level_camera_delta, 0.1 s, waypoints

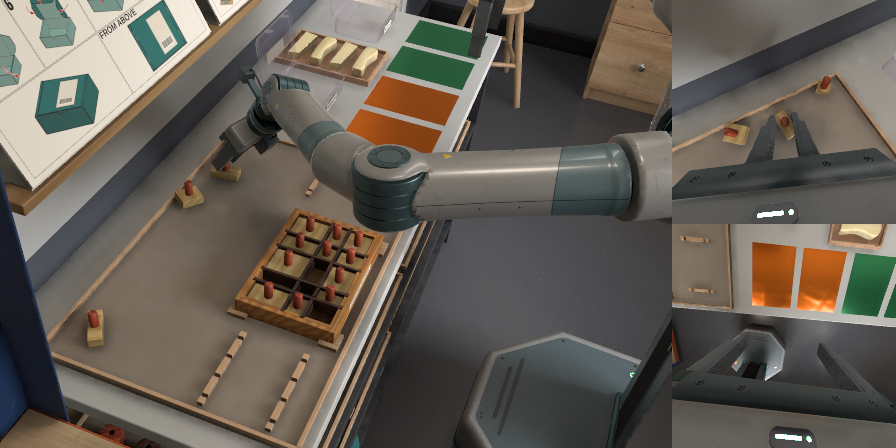R 359 692 1378, 0 100 0, 41 0 91, 128. L -146 899 1184, -45 82 36, 63 0 78, 29. Base. Camera 953, 5 66 75, 100 -8 0

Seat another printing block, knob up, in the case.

R500500500500500500500 L500499500500501500471 B500500499
